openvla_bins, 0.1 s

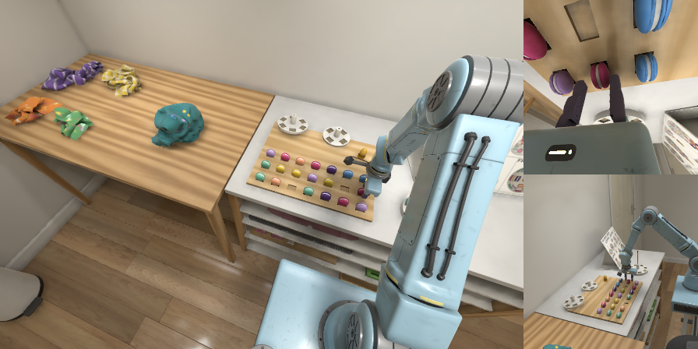R 372 41 787, 1 58 82, 34 -77 54, 36. Base. Camera 712, 0 -57 -82

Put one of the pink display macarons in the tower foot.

128 130 130 128 128 128 127 128 128 128
